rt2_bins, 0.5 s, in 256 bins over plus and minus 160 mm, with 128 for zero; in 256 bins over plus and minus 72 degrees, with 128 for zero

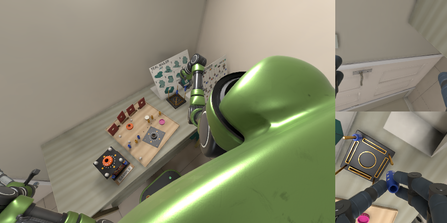R 521 -583 203, -7 -4 -100, -81 -58 8, 7, tips 0 -13 145, 12 12 146, -12 11 147. L 524 426 301, 80 37 -47, -43 -20 -88, 126, tips 0 75 145, 12 -74 147, -12 -74 147. Base. Head -40 57. Camera 87 -46 901, 42 -34 -84, -64 -77 0

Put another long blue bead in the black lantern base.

0 128 124 120 128 128 128 255 128 128 128 128 128 128 128 128 128 128 128 128 128 128 128 0 128 128 128 128 128 128 128 128 128 128 128 128 128 128
